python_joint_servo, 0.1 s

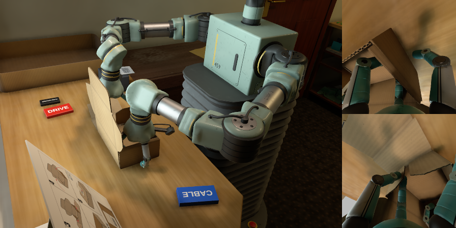R joints 86 26 -84 99 -137 114 104, 524 -98 889, 11 0 -99, -35 94 -4, 68, tips 0 -2 145, 97 58 127, 0 11 142. L joints 83 32 -85 101 -125 102 128, 499 107 863, 0 -14 -99, -2 99 -14, 40, tips 0 41 143, 13 -10 134, -23 -13 132. Torso joints 303. Base. Camera 773 750 1482, -43 -71 -55, -88 48 6
right.servo_j([1.493, 0.462, -1.458, 1.726, -2.389, 1.986, 1.810])
right.gripper.move(0.068)
right.move_thumb(0.000, -0.002, 0.145)
right.move_index(0.097, 0.058, 0.127)
right.move_middle(0.000, 0.011, 0.142)
left.servo_j([1.456, 0.566, -1.490, 1.766, -2.173, 1.781, 2.226])
left.gripper.move(0.040)
left.move_thumb(0.000, 0.041, 0.143)
left.move_index(0.013, -0.010, 0.134)
left.move_middle(-0.023, -0.013, 0.132)
torso.move(0.303)
base.move(0.000, 0.000, 0.000)

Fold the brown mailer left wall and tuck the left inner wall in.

right.servo_j([1.492, 0.463, -1.458, 1.727, -2.389, 1.984, 1.807])
right.gripper.move(0.073)
right.move_thumb(0.000, 0.016, 0.132)
right.move_index(0.095, 0.056, 0.129)
right.move_middle(0.006, -0.004, 0.136)
left.servo_j([1.456, 0.566, -1.490, 1.765, -2.173, 1.780, 2.225])
left.gripper.move(0.036)
left.move_index(0.008, -0.005, 0.133)
left.move_middle(-0.023, -0.014, 0.132)
